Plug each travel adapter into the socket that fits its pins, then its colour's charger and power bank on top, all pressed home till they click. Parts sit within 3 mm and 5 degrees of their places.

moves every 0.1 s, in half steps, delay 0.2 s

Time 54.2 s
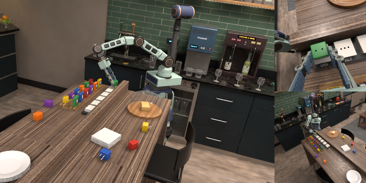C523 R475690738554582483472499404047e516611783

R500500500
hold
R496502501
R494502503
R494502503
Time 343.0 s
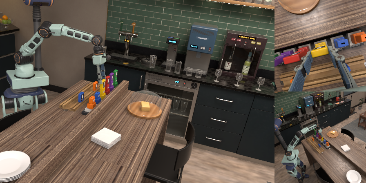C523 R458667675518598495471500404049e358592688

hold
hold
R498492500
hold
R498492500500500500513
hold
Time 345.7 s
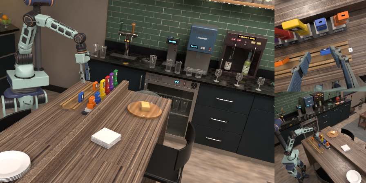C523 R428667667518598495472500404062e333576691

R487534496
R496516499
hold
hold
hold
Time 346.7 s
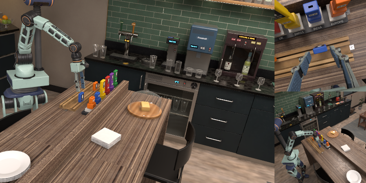C523 R422683666517598495471500404062e332577688

R502534500
R500524498
R500514500
hold
R500502500
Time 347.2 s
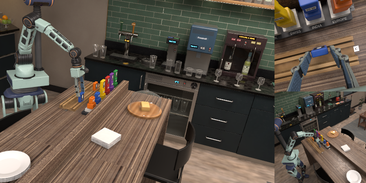C523 R422691666517598495471500404062e335579686

R500500500500500500460
R500500500500500500460
R500500500500500500460
R500500500500500500460
R500500500500500500490
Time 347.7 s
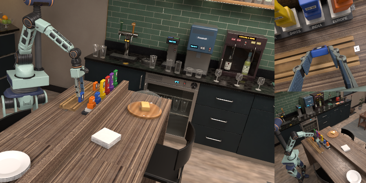C523 R422691666517598495471500404050e335579686

R500500500500500500490
R500500500500500500490
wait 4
R500492500
R500482500
R502464500
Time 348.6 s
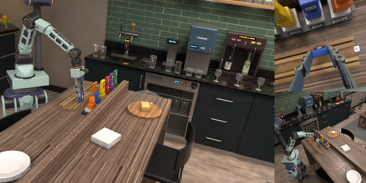C523 R422691666517598495471500404049e335579686

R506446497
R517430494
R527422490
R542420484
R556424478
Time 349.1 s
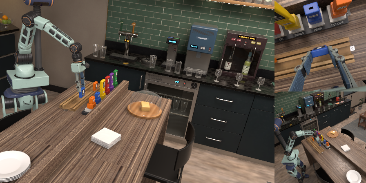C523 R424680665517598495471500404049e333577688

R569434475
R575446472
R575464472
R567480473
R550494479
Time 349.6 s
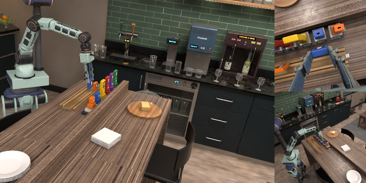C523 R440660659516599495472500404049e343583685

R530504486
R513506494
R504508499
hold
hold
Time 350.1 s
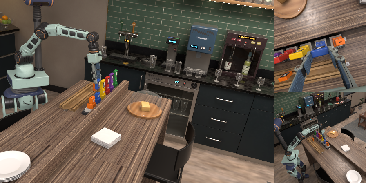C523 R451659655516599495472500404049e355593682

hold
R502506500
R504514497
R502516498
R500510500
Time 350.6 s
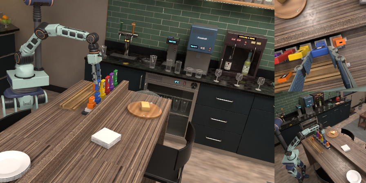C523 R452661654516598495472500404049e355593682

R500506500
R500508500
R500510500
R500508500
R500506500
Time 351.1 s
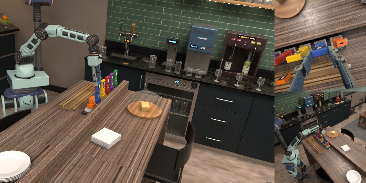C523 R452664654516598495472500404049e355593681

R500508500
hold
hold
hold
R500504500
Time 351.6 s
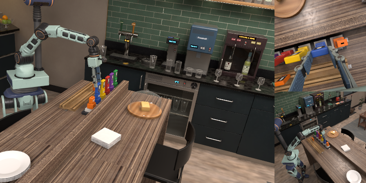C523 R452666654516598495472500404049e355593681

R500508500
R500514500
R500522500e499506490
R502530498
R502538498
R502542498501500504500
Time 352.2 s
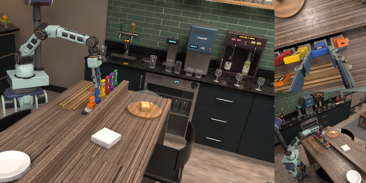C523 R452667655517598494472499404049e355593680

R504546497
hold
hold
R502540498
R502532498
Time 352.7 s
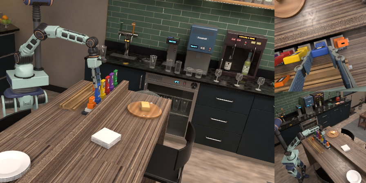C523 R452667655518598494471499404049e355594680

R502520498503500504500
R502506498500500502500
R500498498
R500492498
hold
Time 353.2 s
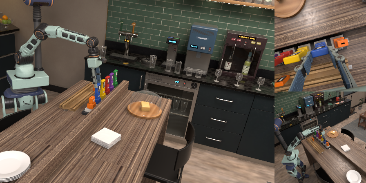C523 R452667655517598495472500404049e355594680

hold
R498492500
hold
R498492500500500500513
hold
hold
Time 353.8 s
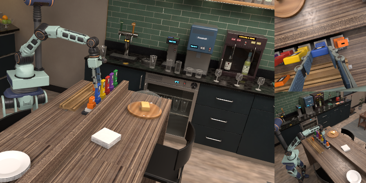C523 R452667654517598495472500404051e355594680

hold
hold
hold
hold
R500490500
R498478500
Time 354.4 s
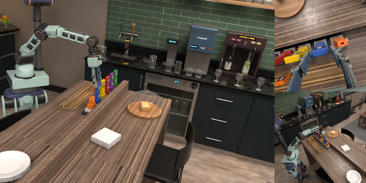C523 R452666654517598495472500404062e355594680

R497460504
R496448513500500498500
R494448531497500496500
R491460552497500496500
R486480577499500496500
